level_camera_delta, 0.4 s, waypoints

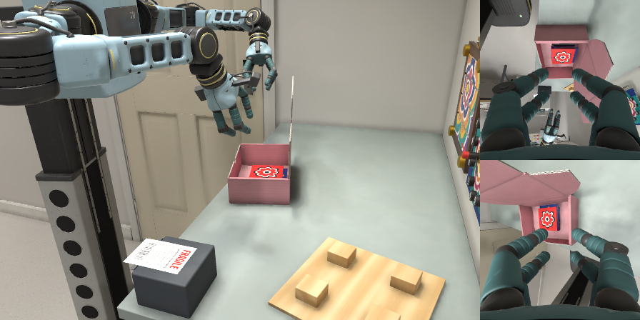R -12 269 822, 35 84 43, -15 50 -86, 30, tips 19 -23 131, 19 23 131, -19 22 131, -19 -23 131. L 51 268 1193, -2 82 -58, 99 -6 -11, 29, tips 19 23 131, 19 -23 131, -19 -23 131, -19 23 131. Base. Camera 517, -2 40 91, 100 5 0

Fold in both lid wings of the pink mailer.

R533496481513472497501t500500500i500500500m500500500r500500500 L513498501497547462501t500500500i500500500m500500500r500500500 B500500500
